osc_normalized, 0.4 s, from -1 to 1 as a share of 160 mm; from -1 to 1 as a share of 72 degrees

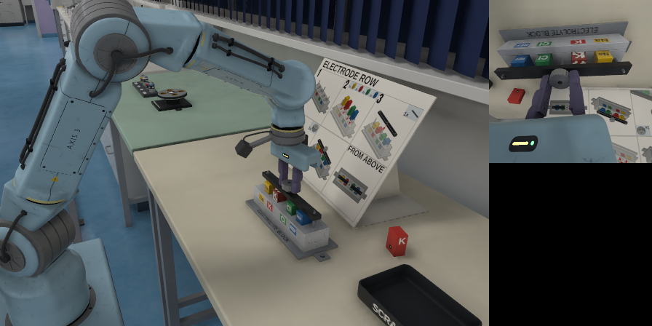R 539 -90 97, 0 0 -100, -16 99 0, 29. Base. Camera 153 -728 484, 38 82 -43, 91 -42 -1

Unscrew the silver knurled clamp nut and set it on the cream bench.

[-0.051, -0.039, 0.001, 0.010, 0.000, 0.634, 1.00, 0.000, 0.000, 0.000]
